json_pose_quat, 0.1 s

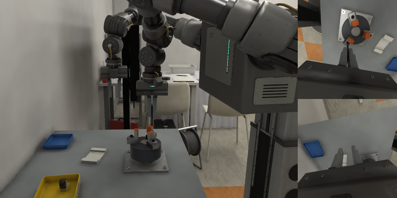R 460 -311 202, 0 0 -100, -100 3 0, 26. L 328 -105 172, 0 1 -100, 99 -13 0, 4. Base. Camera 460 784 457, -13 -96 -25, -99 13 0
{"right": {"position": [0.460, -0.311, 0.202], "rotation": [0.002, 0.695, -0.719, 0.000], "gripper": 0.026}, "left": {"position": [0.328, -0.105, 0.172], "rotation": [0.001, -0.753, -0.658, -0.003], "gripper": 0.004}, "base": [0.000, 0.000, 0.000]}

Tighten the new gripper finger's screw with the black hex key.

{"left": {"position": [0.326, -0.104, 0.171], "rotation": [0.002, -0.911, -0.413, -0.001], "gripper": 0.000}}
